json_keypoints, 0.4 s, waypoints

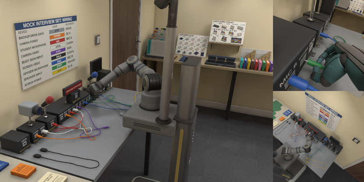R 553 -115 30, 51 -3 -86, -6 -100 0, 1, tips 14 28 90, 16 46 92, 6 38 53. Base. Camera -338 1420 806, 31 -88 -36, -94 -35 4
{"arm": {"points": [492.5, -112.0, 133.7, 553.9, -104.6, 30.2, 552.6, -126.1, 30.2], "thumb": [14.1, 28.2, 90.5], "index": [15.5, 46.4, 91.8], "middle": [5.6, 38.1, 52.9]}, "base": [0.0, 0.0, 0.000]}

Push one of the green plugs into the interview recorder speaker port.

{"arm": {"points": [498.6, -111.3, 136.2, 559.9, -104.9, 32.8, 558.7, -124.9, 32.7], "thumb": [19.1, 47.1, 78.6], "index": [19.9, 30.4, 80.8], "middle": [5.6, 37.3, 52.6]}, "base": [0.1, -0.2, 0.000]}
